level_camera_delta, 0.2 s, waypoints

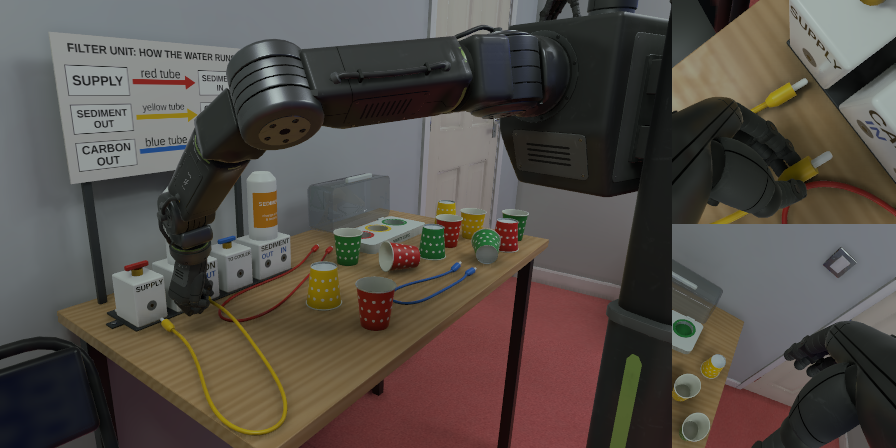R 540 -155 1241, 0 100 0, -55 0 84, 81, tips 13 -10 103, 18 89 104, 3 90 105, -11 90 102, -24 88 86. L -236 364 797, 31 67 67, 51 -71 48, 9, tips 12 -29 104, 19 -51 106, 6 -50 105, -9 -35 47, -18 -35 43. Base. Camera 418, 0 27 96, 100 -1 0

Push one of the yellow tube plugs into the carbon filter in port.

R500500500500500500500 L495511510508496495491t502482493i499511496m499510495r500500500l501501501 B500500500
